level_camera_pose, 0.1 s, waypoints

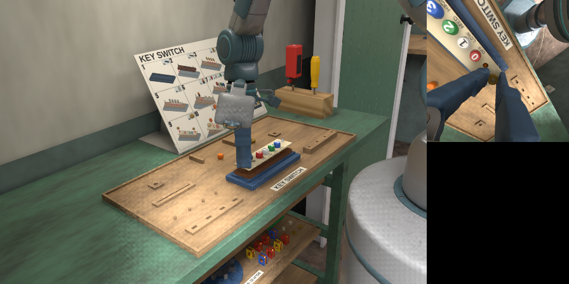R 46 374 740, 0 98 -18, -11 -18 -98, 18. Camera 442, -2 40 92, 100 6 0
R512594435500598482489482402018

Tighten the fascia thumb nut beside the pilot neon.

R510594436489599487430483430008
